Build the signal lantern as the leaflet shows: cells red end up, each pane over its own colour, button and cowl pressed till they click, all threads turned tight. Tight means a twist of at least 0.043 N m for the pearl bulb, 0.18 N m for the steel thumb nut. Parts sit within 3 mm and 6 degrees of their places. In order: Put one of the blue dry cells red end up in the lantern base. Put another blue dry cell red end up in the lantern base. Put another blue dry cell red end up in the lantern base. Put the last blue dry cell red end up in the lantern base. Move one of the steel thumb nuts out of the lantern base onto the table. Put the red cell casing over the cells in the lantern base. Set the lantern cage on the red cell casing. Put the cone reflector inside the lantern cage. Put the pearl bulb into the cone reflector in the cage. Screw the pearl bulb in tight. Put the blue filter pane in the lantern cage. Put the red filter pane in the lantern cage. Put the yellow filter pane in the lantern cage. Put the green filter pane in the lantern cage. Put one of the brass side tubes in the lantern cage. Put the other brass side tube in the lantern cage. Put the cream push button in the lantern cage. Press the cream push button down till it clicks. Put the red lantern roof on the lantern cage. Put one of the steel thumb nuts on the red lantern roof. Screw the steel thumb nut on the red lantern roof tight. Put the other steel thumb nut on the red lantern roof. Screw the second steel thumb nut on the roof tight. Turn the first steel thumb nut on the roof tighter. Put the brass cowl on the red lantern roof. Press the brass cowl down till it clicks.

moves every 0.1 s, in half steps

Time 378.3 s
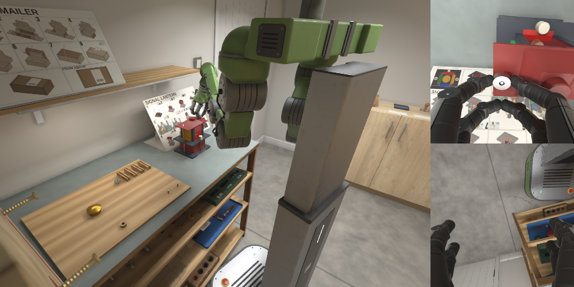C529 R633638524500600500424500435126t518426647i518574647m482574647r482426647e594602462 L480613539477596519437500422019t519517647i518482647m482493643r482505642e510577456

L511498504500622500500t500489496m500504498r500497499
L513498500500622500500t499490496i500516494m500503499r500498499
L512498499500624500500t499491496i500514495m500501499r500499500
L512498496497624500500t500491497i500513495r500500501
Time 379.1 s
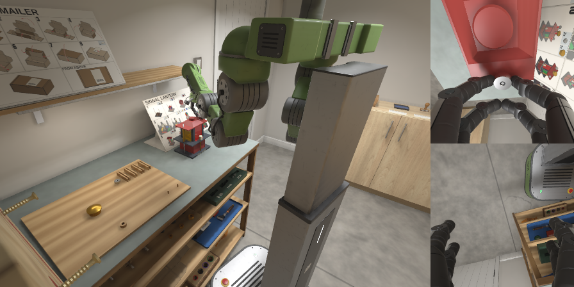C529 R633638523500600500424500435126t518426647i518574647m482574647r482426647e594602462 L486613539521596519434499575020t518518647i518482647m482492643r482506643e500571455

L505498484499620498500i500511496m500499500e474470548
L503498485500600500500i500510496e480474543
L500498487500572500500i500511496m500501500e489476531
L500498490500540500500t500490496i500512495m500502499r500498499e495482519
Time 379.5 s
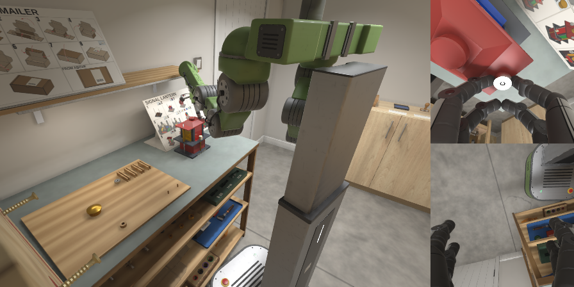C529 R633638524500600500424500435126t518426647i518574647m482574647r482426647e595602462 L487613536529596503492499600020t518518647i518482646m482491643r482507643e496566463

Re498488497 Lt500489496i500514495m500503499r500497499e496490511
hold
Lm500503499
hold
Lt500492497i500510496m500502499r500499499
Lt500497499i500503499m500501500r500499500
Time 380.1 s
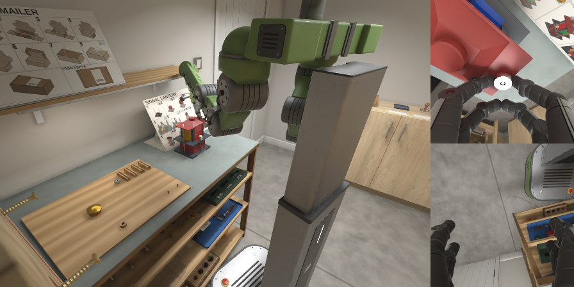C529 R633638524500600500424500435126t518426647i518574647m482574647r482426647e594600462 L487614536529596502495499600019t518518647i518483646m482492643r482506643e496565463

L499496496498496501500t500501500i500499500m500499500r500501500
L498494497500482500500t500501500i500499500m500498500r500501500
L497492500500464500500t500501500i500498500m500497500r500502500
L497494502500434500500t500502500i500498500m500497500r500503500
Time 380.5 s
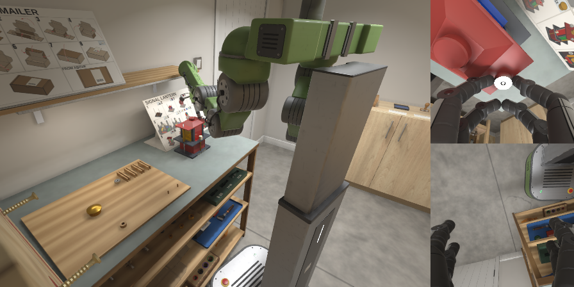C529 R633638524500600500424500435126t518426647i518574647m482574647r482426647e594600462 L487613537528596505483500598024t518520647i518481647m482491643r482507643e496567462

L496494505500406500500t500505499i500494500m500492501r500509501
L496498505500390500500m500490502r500512502
L494498505500388500500t500502500i500497500m500490503r500512503
L492500503502388499500m500493502
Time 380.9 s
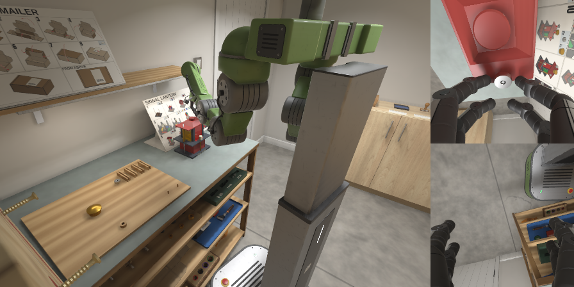C529 R633638523500600500424500435126t518426647i518574647m482574647r482426647e594600462 L485612539518596523422499563033t518525647i518476647m482481645r482518645e499580457

L490498503502386499500t500499500m500496501r500505502
L488500501500386500500m500497501r500503501
L489498499500388500500
L489500496500388500500
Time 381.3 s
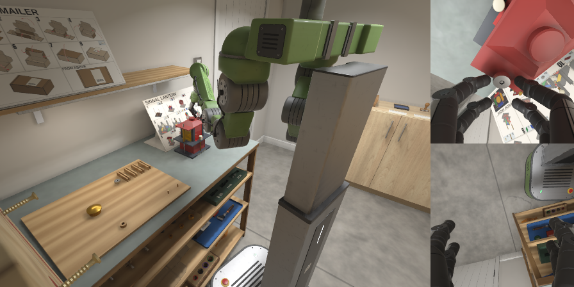C529 R633638523500600500424500435126t518426647i518574647m482574647r482426647e594600462 L482612540496596529401499488032t518524647i518476647m482477647r482523646e504587455

L490498493502386499500
L491498492500386500500
L491498489500386500500
L493498488500388500500
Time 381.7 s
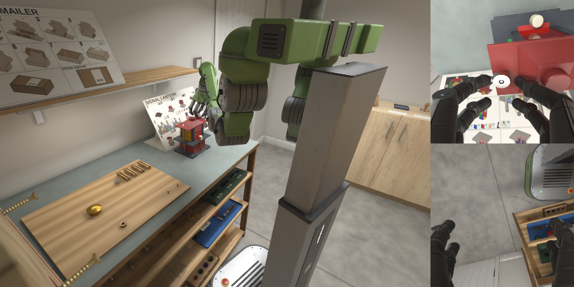C529 R633638523500600500424500435126t518426647i518574647m482574647r482426647e594600462 L480612538476596517440500420032t518524647i518476647m482477647r482523646e509586459

L496498488500388500500
L497498487500388500500
L502498486501388502500
L503498485501388502500
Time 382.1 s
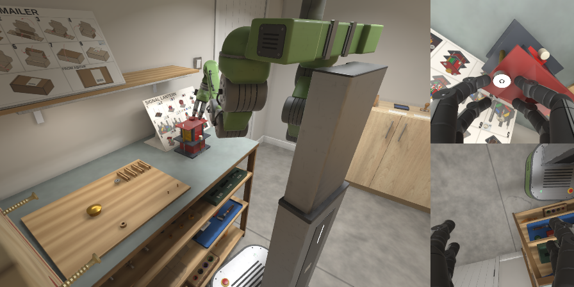C529 R633638524500600500424500435126t518426647i518574647m482574647r482426647e594600462 L479612535471596495516500401032t518524647i518476647m482477647r482523646e509579467

L505498486502388499500
L505498486502388499500
L506500488500392500500
L507502490501410502500
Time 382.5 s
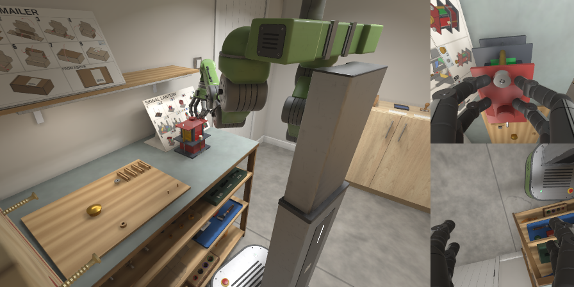C529 R633638523500600500424500435126t518426647i518574647m482574647r482426647e594600462 L481613533483595476581500442032t518524647i518476647m482477647r482523646e506566473

L507504492503434500500
L504502495502464499500
hold
L501500494500498500500
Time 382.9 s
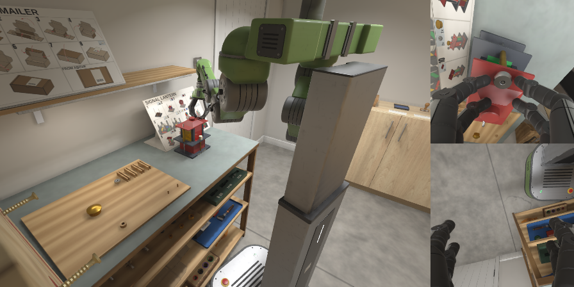C529 R633638523500600500424500435126t518426647i518574647m482574647r482426647e594600462 L482613532491596472595500469032t518524647i518476647m482477647r482523646e504562475

hold
hold
L499502496502500499500t500497500i500503500m500503500r500498500
L498502494t500495500i500505500m500505500r500495500
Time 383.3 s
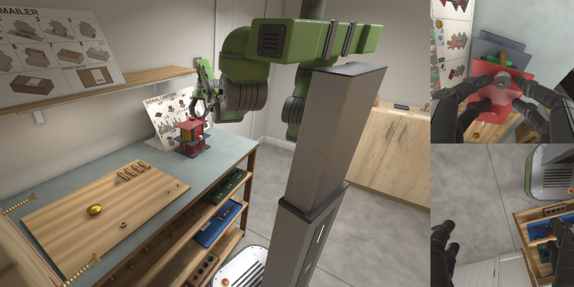C529 R633638523500600500424500435126t518426647i518574647m482574647r482426647e594600462 L482613532491596472595500469031t518523647i518476647m482477646r482523646e504563475

L498502494500502497500t500495500i500505500
Lt500495500i500505500m500504500r500495500
L499500496502506499500t501500500i500505500m500504501r500496500
L499500496502510499500t500495498i500507498m500505499r500494498
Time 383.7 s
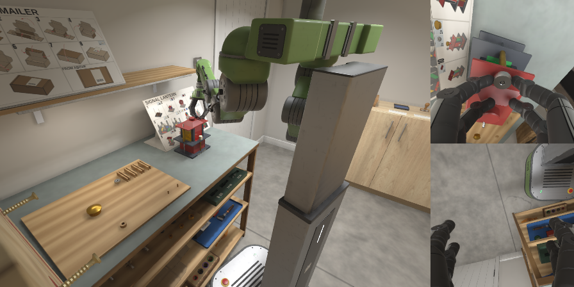C529 R633638523500600500424500435126t518426647i518574647m482574647r482426647e594600462 L482613532491596473595500467023t518519647i518480647m482483646r482517646e504563474

L498500497500522500500t500490496i500514494m500511496r500488495
L496500498500540500500t500485494i500520491m500515493r500483492
L494500502500574500500t500490497i500513495m500508497r500492497
L492498503500604500500t500494498i500507498m500497501r500503502
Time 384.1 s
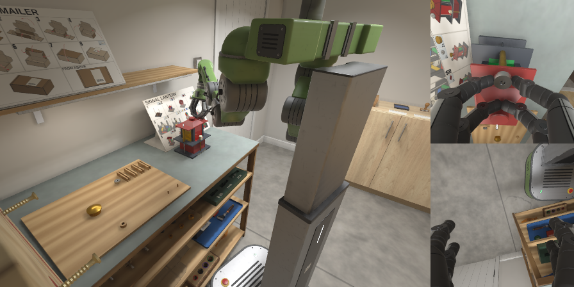C529 R633638523500600500424500435126t518426647i518574647m482574647r482426647e594600462 L480614533484596476581499441020t518518646i518482646m482493642r482506642e506565472

L494498505501620502500t500493498i500508497m500497501r500504502
L496500508501624502500t500492497i500511496m500500499r500501500
L499500508500624500500t500491497i500514495m500503499r500497499
L500498510500622500500t500490497i500517494m500505498r500495498
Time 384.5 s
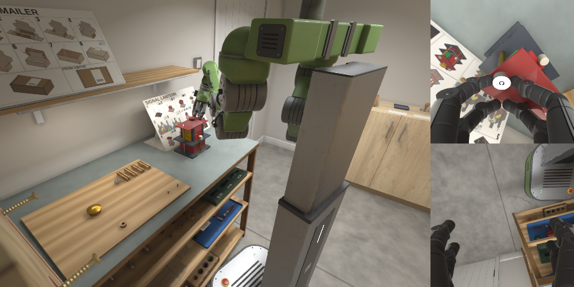C529 R633638523500600500424500435126t518426647i518574647m482574647r482426647e594600462 L479614536471596498508500400021t518517646i518480646m482492643r482508643e510575464

L505498509500622500500t500489496i500519493m500506498r500494497
L506498508500622500500t500488496i500521492m500507497r500493497
L509500505500622500500t500488495
L511500504500624500500
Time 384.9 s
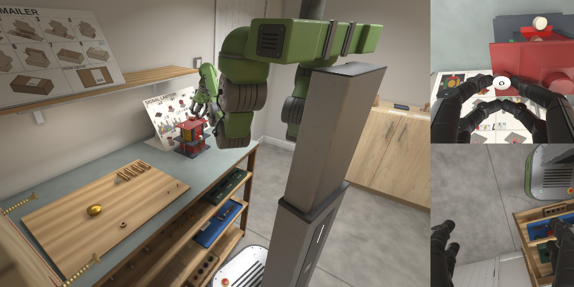C529 R633638524500600500424500435126t518426647i518574647m482574647r482426647e594600462 L480614539479596521429500429020t518517646i518481646m482494642r482506642e509581455

L513500500500624500500
L513498497500622500500
L514498495500622500500
L512500493499622498500
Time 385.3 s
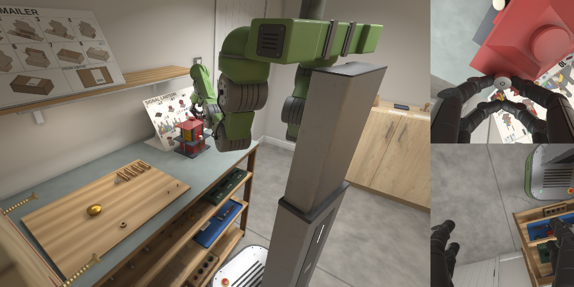C529 R633638524500600500424500435126t518426647i518574647m482574647r482426647e594600462 L483614540501596529400499509020t518518646i518482646m482494642r482506642e504581452

L511500489499622498500
L510498487499624498500
L506498485500624500500
L505498484500618500500t500486494i500517493r500494497e476452541
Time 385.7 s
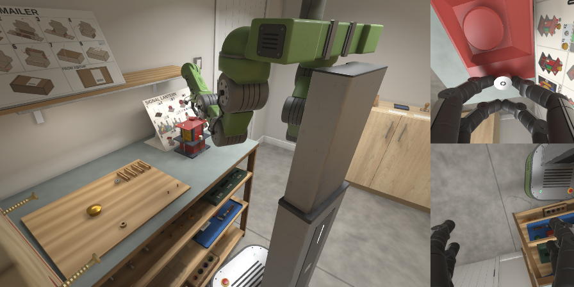C529 R633638523500600500424500435126t518426647i518574647m482574647r482426647e594600462 L486614538523596517443499582020t518518646i518483646m482494642r482506642e499571457

L502498486500598500500e482468539
L500498487499572498500e487476533
L500498490499540498500e493484520
hold
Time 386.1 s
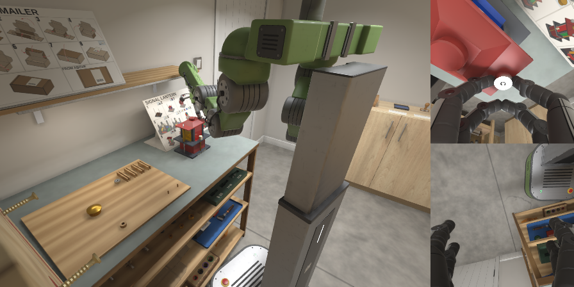C529 R633638524500600500424500435126t518426647i518574647m482574647r482426647e594601462 L487614536529596503493499600020t518518646i518483646m482494642r482506642e496566463

hold
hold
Lt500493498i500509497m500503499r500497499
L499498496500496500500t500499500i500500501m500501500r500499500
L498496497500482500500t500501500i500499500m500499500r500501500
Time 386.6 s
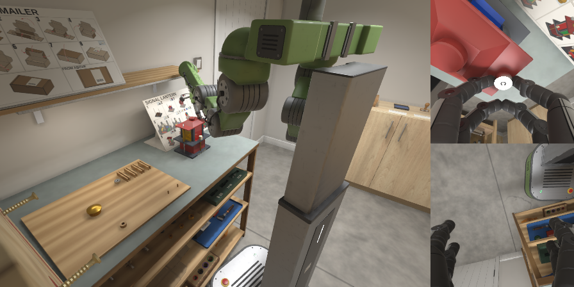C529 R633638523500600500424500435126t518426647i518574647m482574647r482426647e594601462 L487614536529596503494499600021t518519647i518482646m482493643r482506643e496566463

L499494498500464500500t500501500i500498500m500498500r500502500
L497494502500434500500t500502500i500498500m500498500r500502500
L496494505500406500500t500502500i500497500m500497500r500503500
L495496506500390500500t500503499i500497499m500495500r500505500
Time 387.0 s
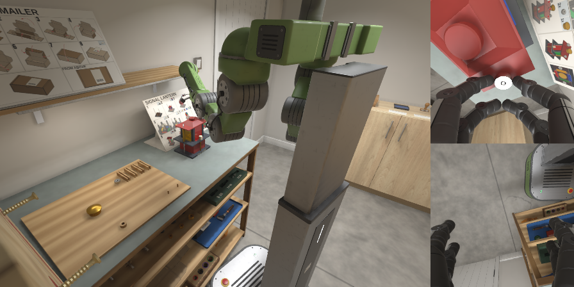C529 R633638523500600500424500435126t518426647i518574647m482574647r482426647e594601462 L486613538525596514452499588026t518522647i518480647m482491643r482508643e497574459

L494498505500388500500t500501500i500497500m500490502r500510502
L491498505499388498500m500489503r500511503
L490498503499386498500m500491503r500510503
L488500501500386500500i500499500m500494502
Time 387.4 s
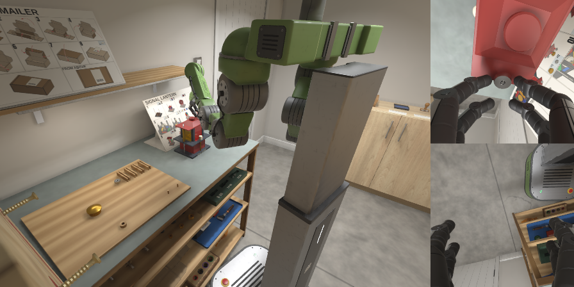C529 R633638523500600500424500435126t518426647i518574647m482574647r482426647e594601462 L484613539508596528404500527030t518523647i518478646m482481645r482519645e502585455

L489500499500386500500i500499500r500504501
L489500496502388499500t500501500m500498501
L490496493502388499500
L491498492500388500500
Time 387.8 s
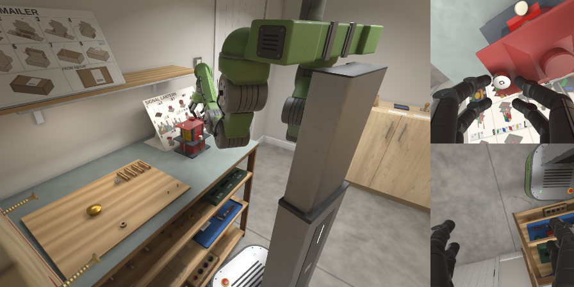C529 R633638523500600500424500435126t518426647i518574647m482574647r482426647e594601462 L481613539486596526413500450031t518524647i518477646m482477646r482523646e507588456

L491498489500386500500m500499500
L493500488500386500500
L496498488500388500500
L497498487500388500500
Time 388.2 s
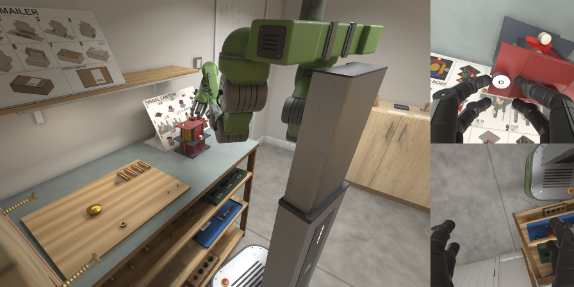C529 R633638524500600500424500435126t518426647i518574647m482574647r482426647e594601462 L479613537472596507476500403031t518524647i518477646m482476647r482523646e509584463

L501498484500388500500
L503498485500388500500
L505498486500388500500
L506498488500388500500
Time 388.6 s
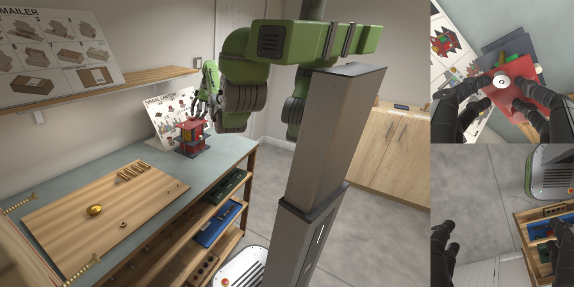C529 R633638523500600500424500435126t518426647i518574647m482574647r482426647e594601462 L480613534475596484553500415031t518524647i518477646m482476647r482523646e508574470

L506500488500392500500
L507500490503410500500
L505504491503434500500
L504502495502464499500
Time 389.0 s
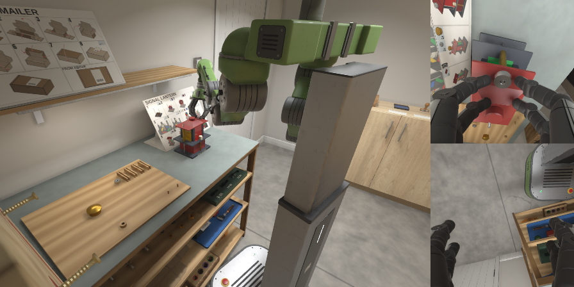C529 R633638524500600500424500435126t518426647i518574647m482574647r482426647e594601462 L482613532489596473593501464031t518524647i518477646m482477646r482523646e505564474

hold
L501502494
hold
hold
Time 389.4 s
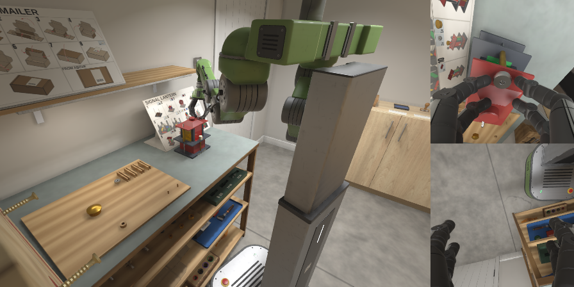C529 R633638523500600500424500435126t518426647i518574647m482574647r482426647e594601462 L482613532491596472595500470031t518524647i518477646m482477646r482523646e504563475

L499504496t500497500i500502500m500502501r500498500
L499504496500502500500t500494500i500504501m500504501r500496501
Li500504501
Lt500494500i500505500m500504500r500495500
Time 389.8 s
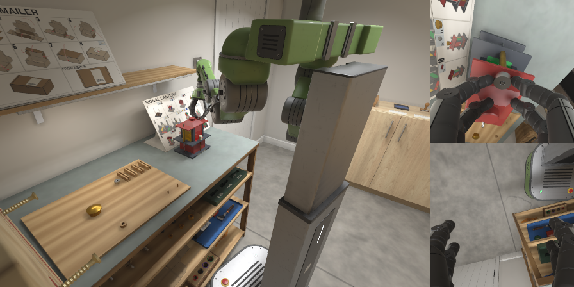C529 R633638523500600500424500435126t518426647i518574647m482574647r482426647e594601462 L482613532491596472595500469023t518519647i518480647m482481646r482520647e504563475

L498504494500506500500t500499500i500506500m500504501r500495500
L498502494500512500500t500497498i500506498m500503499r500495498
L496502495500524500500t500491496i500513495m500509497r500489496
L495502496502542499500t500486495i500519492m500514494r500484493
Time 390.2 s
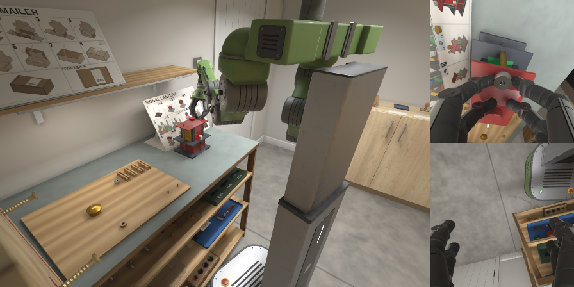C529 R633638524500600500424500435126t518426647i518574647m482574647r482426647e594601462 L481614532488596473591500459020t518518646i518482646m482487645r482511644e505564474

L494500499502576499500t500485494i500520491m500515493r500485493
Re501502502 L492500503500604500500t500485494i500520492m500511495r500489495e522526470
L494500505498620501500r500493497
L495500506500624500500t500486495
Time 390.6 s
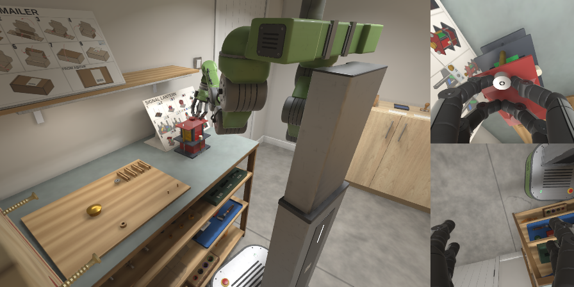C529 R633638523500600500424500435126t518426647i518574647m482574647r482426647e594601462 L479614534473596488540500408019t518516646i518482647m482493642r482505642e509569468

L499500508500624500500t500488495i500519492m500505498r500495498
L500500507500622500500t500487495i500521491m500507497r500493497
L503500508498622501500
L506500508498624501500r500494497
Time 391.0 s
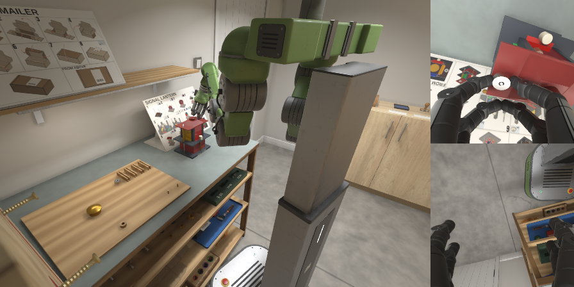C529 R633638524500600500424500435126t518426647i518574647m482574647r482426647e594601462 L479614538473596513456500410019t518516646i518481647m482493642r482505642e510578458

L509500505500624500500
L511500504500624500500
L513500500500624500500t500488495i500520492m500506498r500495498
L513500497500624500500
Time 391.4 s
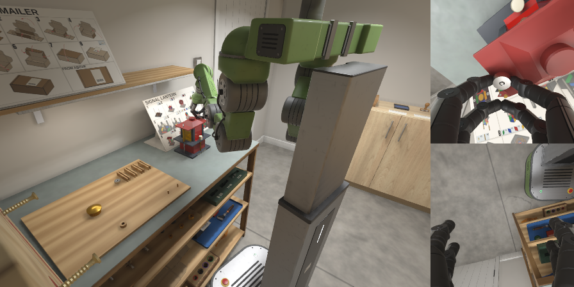C529 R633638524500600500424500435126t518426647i518574647m482574647r482426647e594601462 L482614540492595529403499476020t518516646i518480647m482493642r482505642e507581452

L514500495499622498500
L513500487497624500500
L510500480497624500500
L505500474498624501500t500490496i500520492m500505498r500495498
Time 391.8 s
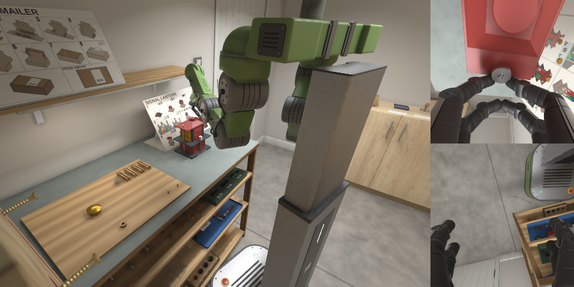C529 R634638524500600500424500435126t518426647i518574647m482574647r482426647e594601462 L488614541518595525419500559010t518510644i518484646m482493643r482505642e502576454

L496500472498624501500t500494498i500517493m500504499r500496499e471450538
L488504474498620501500t501507504i500498501m500492504r500510504e471462548
L483502481498598501500t501507504i500496502e477468543
L485500487498554501500t502506502i500495502
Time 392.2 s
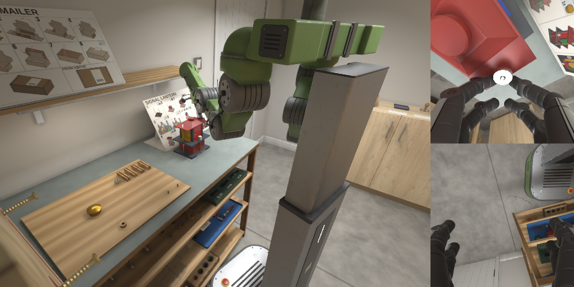C529 R633638523500600500424500435126t518426647i518574647m482574647r482426647e594601461 L488614536530595506481499598017t518517648i518484647m482487646r482513646e497568461

Li500498501
Lt501500500
Lt501498499i500502500
L502498499500500500500t500497499 B500500500
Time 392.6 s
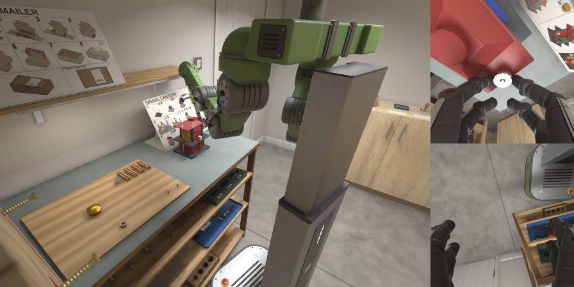C529 R633638523500600500424500435126t518426647i518574647m482574647r482426647e594601462 L487614536529596505484500599021t519519648i518482647m482485646r482515646e496567462

Lt500496499i500503500
Lt500496499i500504499
Lt500496499i500505499
L499500496t500495498
Lt500500498i500502498m500495500r500504500
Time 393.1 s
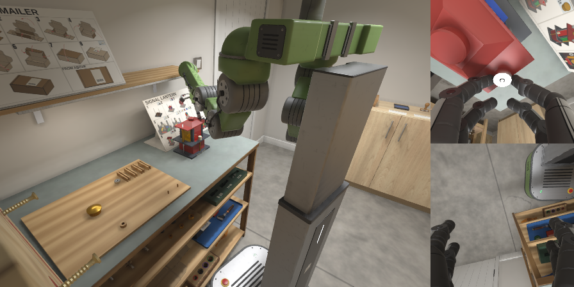C529 R632638523500600500424500435126t518426647i518574647m482574647r482426647e594601462 L487613536529596505484500599020t519518647i518482648m482485647r482515646e496566462

Lt500505498i500497498m500491500r500509500
L499498498500494500500t499506498i500495498
L499494498500480500500t499505499i500495499
L497492500500458500500t500502500
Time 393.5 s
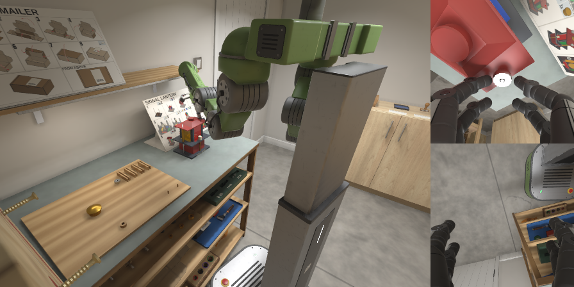C529 R632638524500600500424500435126t518426647i518574647m482574647r482426647e594601462 L487613537529596507475500597030t518524645i518477646m482477647r482523646e497567461

L495494504500424500500t500500501i500498501
L494496505500396500500
L494498505502382499500i500500501
L491498505502378499500
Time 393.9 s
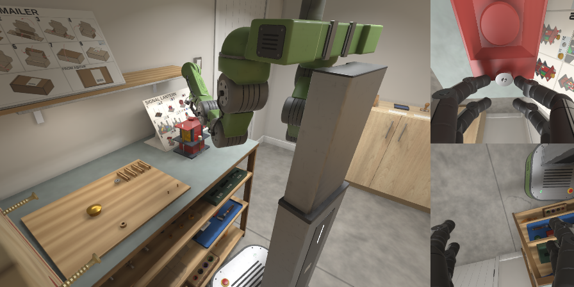C529 R632638523500600500424500435126t518426647i518574647m482574647r482426647e594601462 L485613539516595525417499555031t518523646i518476647m482477647r482524646e499579456

L488500501500376500500
L486498501500378500500
L486500498500378500500
L486500495499378498500
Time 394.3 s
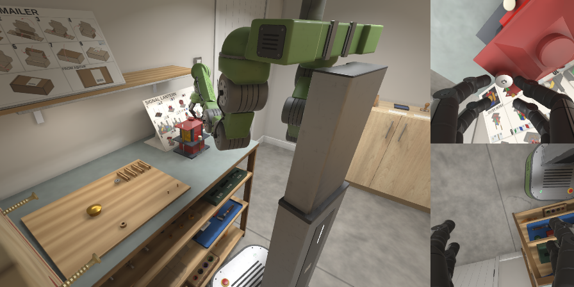C529 R632638523500600500424500435126t518426647i518574647m482574647r482426647e594601462 L481613539491595528404500472031t518523646i518476647m482477647r482524646e505587454

L488498491499378498500
L490498490500378500500
L493498488500378500500
L495498486500378500500
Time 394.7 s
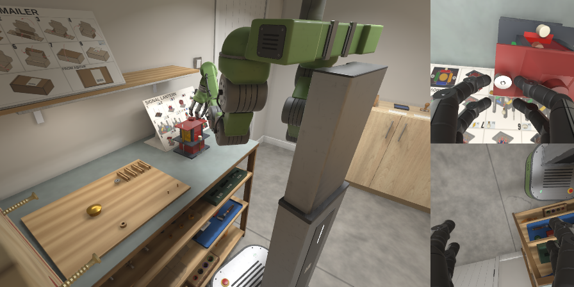C529 R632638523500600500424500435126t518426647i518574647m482574647r482426647e594601462 L479613537474596512459500409031t518523646i518476647m482476647r482524646e509585459

L496498485500378500500
L498500484500378500500
L501498484500378500500
L503498485501380502500
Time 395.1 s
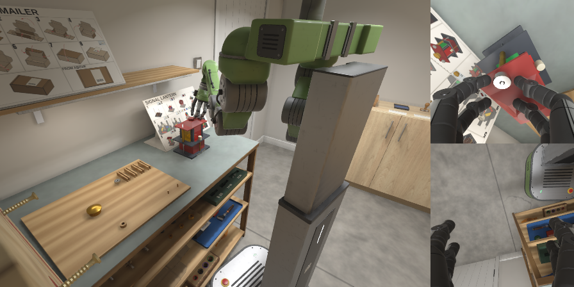C529 R632638523500600500424500435126t518426647i518574647m482574647r482426647e594601462 L479613534474596487544500410031t518523646i518476647m482476647r482524646e509577468

L505498486501380502500
L507500487502386499500
L507502490502408499500
L504504492500436500500
